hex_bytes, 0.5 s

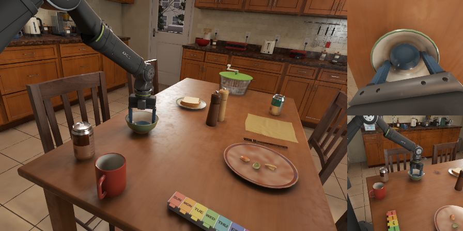R -103 410 804, 0 100 0, 100 0 2, 87. Camera 451, 4 41 91, 100 -9 0

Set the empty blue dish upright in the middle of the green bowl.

7FF80076280080080036A
